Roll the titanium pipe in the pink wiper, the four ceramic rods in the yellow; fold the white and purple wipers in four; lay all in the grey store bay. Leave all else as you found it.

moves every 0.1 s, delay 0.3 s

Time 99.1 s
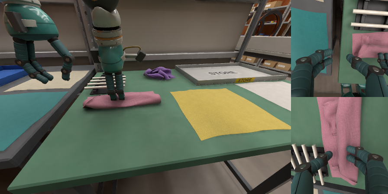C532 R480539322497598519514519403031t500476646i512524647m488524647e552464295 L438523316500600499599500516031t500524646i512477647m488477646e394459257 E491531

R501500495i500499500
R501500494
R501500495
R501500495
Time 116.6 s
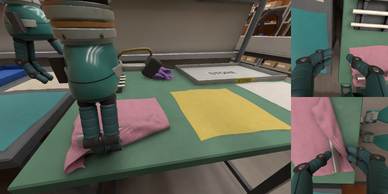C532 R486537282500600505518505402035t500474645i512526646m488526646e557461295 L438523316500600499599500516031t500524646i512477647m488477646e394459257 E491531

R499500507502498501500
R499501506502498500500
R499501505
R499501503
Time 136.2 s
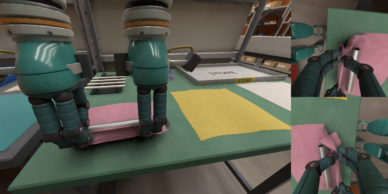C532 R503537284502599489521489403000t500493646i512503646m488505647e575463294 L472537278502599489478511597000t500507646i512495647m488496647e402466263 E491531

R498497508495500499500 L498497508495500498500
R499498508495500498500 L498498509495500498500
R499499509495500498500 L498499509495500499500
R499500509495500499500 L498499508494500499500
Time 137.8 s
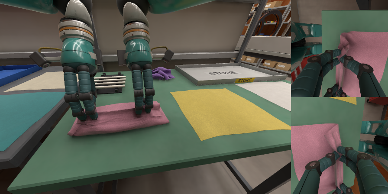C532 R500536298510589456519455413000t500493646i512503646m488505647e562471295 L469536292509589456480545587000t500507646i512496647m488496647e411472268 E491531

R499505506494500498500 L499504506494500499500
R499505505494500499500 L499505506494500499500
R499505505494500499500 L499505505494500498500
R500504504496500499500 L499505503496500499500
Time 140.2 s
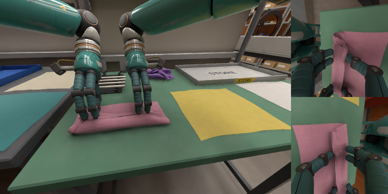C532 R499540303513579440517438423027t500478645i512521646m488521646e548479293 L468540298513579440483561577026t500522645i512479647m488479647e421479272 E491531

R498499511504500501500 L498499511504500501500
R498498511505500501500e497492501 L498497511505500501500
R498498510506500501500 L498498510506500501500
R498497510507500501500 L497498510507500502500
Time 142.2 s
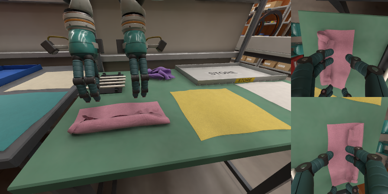C532 R496534315506597474521474406027t500478645i512521646m488521646e559466295 L465534309505597475479526594026t500522645i512479647m488479647e413467270 E491531

R501499483508501502500 L506499485509501502500e489489494
R501499482510500502500 L506499484510501502500
R501500483510500502500 L505500484510500502500
R501500482510501502500 L504501483510500502500
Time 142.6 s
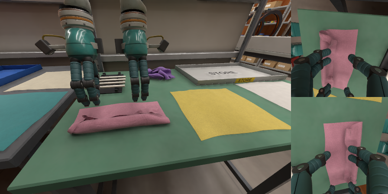C532 R496534310504598482520482404041t500471645i512528647m488528647e562463295 L467533305503598483479518596040t500529645i512472647m488472647e410466268 E491531

R502500482510501502500 L504501483510501502500
R503503483510500502500 L503503484511501503500
R503506485510500502500e505493499 L503506485510500503500
R502506488509500502500 L502506489508500502500
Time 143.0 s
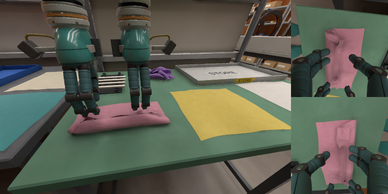C532 R497534303501600498520498402042t500470645i512529647m488529646e569459295 L469534298500600498479502598042t500530645i512471647m488471647e406462266 E491531

R501504492506500501500 L501504493506500501500
R501502496 L500503496
R500501499 L500501499
hold
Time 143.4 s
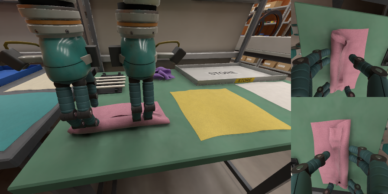C532 R498536297498599513520513403042t500470645i512529647m488529646e571456295 L470536292497599513480487597042t500530645i512471647m488471647e404461264 E491531

hold
R500501500 L500501500
R500503500 L500503500
R500505500 L500505500
R500506499 L500506500
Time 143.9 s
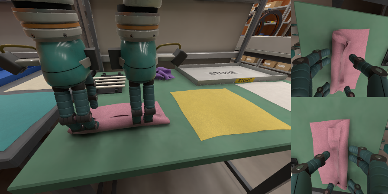C532 R498536297498599513520513403042t500470645i512529647m488529646e571456294 L471536292497599513480486597042t500530645i512471647m488471647e404461264 E491531

R500507499 L500507500
R500507500 L500507500
R500506500 L500507500
R500506500 L500507500
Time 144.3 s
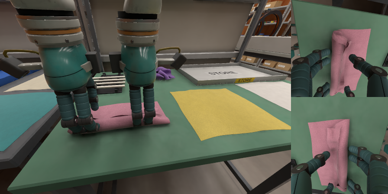C532 R498538297498599513520513403042t500470645i512529647m488529646e571458295 L471538292497599513480486597042t500530645i512471647m488471647e404462265 E491531

R500506500 L500506500
R500506500 L500506500
R500505499 L500505499
R500504500 L500504499
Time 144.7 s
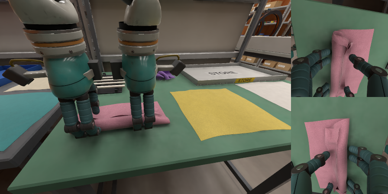C532 R498541297498599513520513403042t500470645i512529647m488529646e570459295 L471541292497599513480486597042t500530645i512471647m488471647e404464265 E491531

R500502500
hold
hold
hold
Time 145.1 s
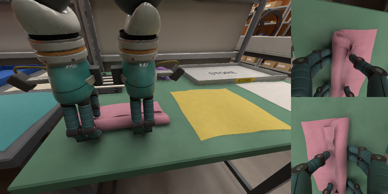C532 R498543296498599513520513403042t500470645i512529647m488529646e570461295 L471543292497599513480486597042t500530645i512471647m488471647e404465265 E491531

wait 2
Rt500505500i500495500m500495500 Lt500495500i500505500m500506500
hold
Ri500495500m500495500 Li500505500m500506500
Rt500504500i500495500m500495500 Lt500495500i500505500m500506500
Rt500504500i500495500m500495500 Li500505500m500506500
Rt500504500i500495500m500495500 Lt500495500i500505500m500506499
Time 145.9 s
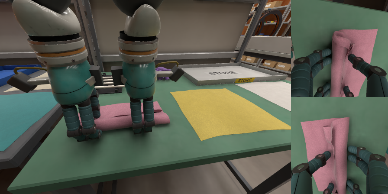C532 R498543296498599513520513403036t500473645i512526647m488526646e570461295 L471543292497599513480486597036t500527645i512474647m488475647e404465265 E491531

Rt500504500i500495500m500495500 Lt500495500i500505500m500506499
Rt500505500i500495500m500495500 Li500505500m500507499
Ri500494500m500495500 Lt500499500i500506500
Rt500501500m500494500 Li500506499m500504499
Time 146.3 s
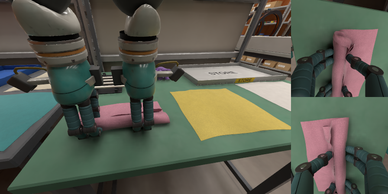C532 R498543296498599513520513403027t500477645i512521647m488521646e570461295 L471543292497599513480486597026t500523645i512480647m488479647e404465265 E491531

Ri500493499m500493499 Li500507499m500502499
Ri500497499m500493499 Li500507499
Rm500493499 Li500507499
Rt500504499i500497499m500497499 Lt500493498i500505498m500504499
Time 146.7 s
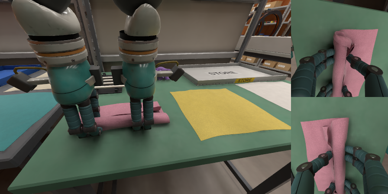C532 R498543296498599513520513403026t500476647i512519648m488518648e570461295 L471543292497599513480486597025t500524646i512482647m488481647e404465265 E491531

Rt500508498i500494498m500494498 Lt500497499i500503499
Rt500503499i500495499m500497499 Lm500506500
Ri500493499
Lm500506499
Ri500496499 Li500503499m500504499
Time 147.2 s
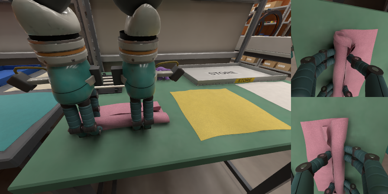C532 R498543296498599513520513403025t500475647i512518647m488517648e570461295 L471543292497599513480486597025t500525646i512483648m488482647e404465265 E491531

Rt500508498i500495498m500495498 Lt500492498i500506498m500507498
Rt500512496i500492497m500492497 Lt500488496i500509496m500510496
Rt500515495i500490496m500489496 Lt500485495i500511496m500511496
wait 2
R500499501498500500500 L500500502497500500500
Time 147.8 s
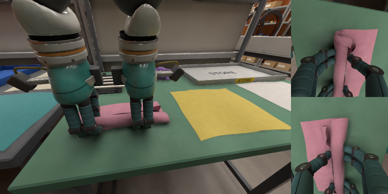C532 R498543296498599513520513403025t500475646i512517647m488516647e570461295 L471543292497599513480486597025t500525646i512484647m488483648e404465265 E491531

R500498503494500499500 L500499503494500499500
R500498504491500498500 L500497503491500498500
R499497504489500498500 L499497504489500497500
R499497505488500498500 L499497504488500497500
R499497504488500498500 L500497504488500497500t500487496
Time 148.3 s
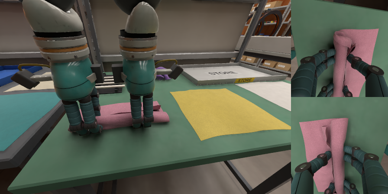C532 R498543297499600507520507402025t500475646i512517647m488516647e570461295 L471543292498600507480492598024t500525646i512484647m488483648e405465265 E491531

R499497504488500498500 L500498504487500497500m500511496
R500499504488500498500 L500499504487500497500t500492498i500506498m500507498
R500501504488500497500 L500500503488500498500t500494498
R500501503487500497500 L499500503488500498500t500497499i500504499m500504498
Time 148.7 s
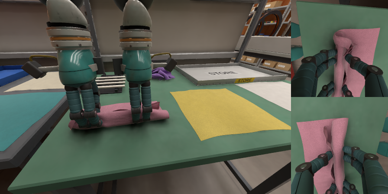C532 R498541299502599489520489403019t500478645i512514646m488514647e569463295 L470541294502599490480511597017t500520645i512487646m488486647e406466266 E491531

R500501503487500497500 L499500503487500498500t500497499i500504499m500505498
R500501504488500497500i500494498 L500500504488500498500t500496499i500504499
R500501504488500497500t500506498 L500499504488500497500t500496499m500504499
R500501503488500498500t500494503i500499502m500503501e483508499 L500499503488500497500t500495499i500504499m500504499
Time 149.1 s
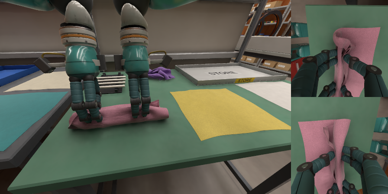C532 R497540300505595471519470406012t500483644i512511645m488512646e565467295 L470540295506596471481529594011t500517644i512490645m488489646e409469268 E491531

R500502503488500498500i500499502 L499500503488500498500t500495499i500504499m500504499
R500502504488500497500i500498502 L500500504488500498500t500495499i500505499m500504499
R500502504488500497500i500495500m500502501 L500501504488500497500t500496499i500504499m500504499
R500502504489500497500t500499500i500494499 L499501503488500497500t500496499i500504499m500504499
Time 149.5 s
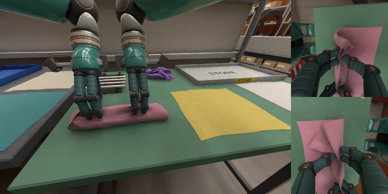C532 R497540301508588454518453414009t500484644i512510646m488510645e558471295 L470540296509588454482547586003t500513643i512493645m488493644e415473270 E491531

R500502504489500497500i500493499 L499501503488500498500t500496499i500504499m500504499
R500503503489499497500i500493499 L499501503489500498500m500504499
R500503502491499498500 L500501503491500499500t500496499i500504499m500504499
R500503501494500498500t500504499i500496498m500497499 L500501502494501499500t500496499m500505499
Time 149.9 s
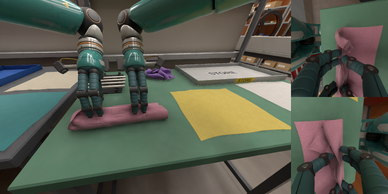C532 R497539302512578438515437424015t500479646i512508647m488513647e548476293 L469540297513578439484563576000t500510643i512495645m488495644e422477272 E491531

R500503500497500498500t500509498i500493497m500494498 L500500501497501499500t500495498i500505498
R500502500499500499500t500512496i500491495m500491497 L500500500499500500500
Rt500511496i500490495 Li500506498m500505498
Rt500508497i500490495m500494498
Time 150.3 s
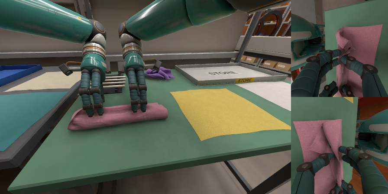C532 R497540303514569429514428432013t500480645i512506647m488512646e536481288 L469540298514570430486572568000t500510643i512496645m488496645e431481274 E491531

hold
Ri500492497 Lt500494498
Lm500505498
Ri500491497
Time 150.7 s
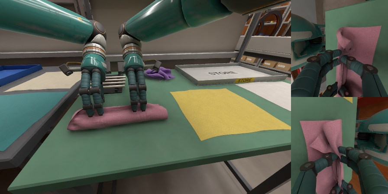C532 R497540303514569429514427433000t500489642i512504646m488505644e533482287 L469540298514569429486572568000t500510643i512496645m488497645e432481274 E491531

R501502500t500504499
R501503500503500500500 L500501499503500501500
R501503499506500501500 L500501499506500501500
R501503498510500501500m500497499 L500501498508500502500
R501504497512500502500t500505498 L500501497510500502500
R501505496512500502500e531486510 L500501497511500502500
